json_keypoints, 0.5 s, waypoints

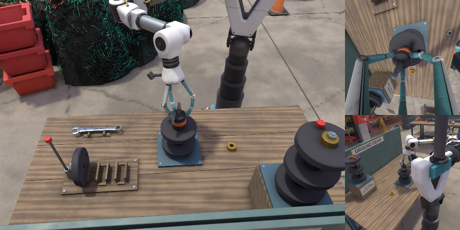R 562 -180 224, 22 19 -96, -92 36 -14, 49, tips 0 -32 198, 24 15 199, -28 17 199. Base. Camera 1242 7 971, -65 -20 -73, -28 96 -1
{"arm": {"points": [536.0, -202.8, 338.6, 594.1, -192.4, 228.5, 529.9, -167.6, 218.9], "thumb": [0.0, -32.2, 198.5], "index": [24.0, 14.7, 198.7], "middle": [-28.0, 17.5, 198.9]}, "base": [0.0, 0.0, 0.000]}

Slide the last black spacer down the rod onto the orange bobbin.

{"arm": {"points": [536.7, -202.9, 339.3, 596.8, -193.3, 229.5, 528.8, -167.0, 219.2], "thumb": [0.0, -34.7, 198.6], "index": [26.0, 16.4, 199.2], "middle": [-30.3, 19.1, 199.1]}, "base": [-0.1, -0.1, 0.000]}
